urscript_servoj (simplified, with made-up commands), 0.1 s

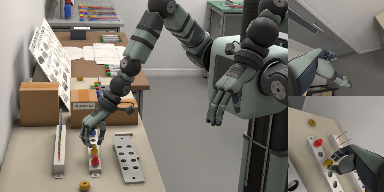R joints 135 -9 8 108 8 9 15, 549 -133 59, -1 1 -100, 100 -6 -1, 20, tips 13 23 105, 20 55 106, 5 56 105, -8 34 55. L joints 166 55 44 99 80 -13 -43, 470 383 330, 0 0 -100, -97 -23 0, 81, tips 13 10 103, 18 -89 104, 3 -89 105, -11 -90 102. Torso joints 727. Base. Camera 1155 1148 718, -49 -80 -33, -86 51 4
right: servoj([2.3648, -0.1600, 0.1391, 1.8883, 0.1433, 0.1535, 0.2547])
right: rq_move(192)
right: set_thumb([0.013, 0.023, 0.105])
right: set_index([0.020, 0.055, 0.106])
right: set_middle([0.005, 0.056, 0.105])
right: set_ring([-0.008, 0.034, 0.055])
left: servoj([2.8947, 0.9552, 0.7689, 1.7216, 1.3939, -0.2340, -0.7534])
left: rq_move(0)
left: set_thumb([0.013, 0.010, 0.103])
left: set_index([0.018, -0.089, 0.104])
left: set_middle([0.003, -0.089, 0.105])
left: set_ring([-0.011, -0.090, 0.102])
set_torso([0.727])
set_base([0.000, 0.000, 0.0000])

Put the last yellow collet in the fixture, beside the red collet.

right: servoj([2.3319, -0.1655, 0.1369, 1.8777, 0.1472, 0.1771, 0.2596])
right: rq_move(219)
right: set_thumb([0.013, 0.028, 0.105])
right: set_index([0.020, 0.049, 0.106])
right: set_middle([0.005, 0.051, 0.105])
right: set_ring([-0.009, 0.034, 0.054])
left: servoj([2.8961, 0.9560, 0.7691, 1.7231, 1.3949, -0.2340, -0.7530])
set_base([0.000, 0.000, -0.0001])
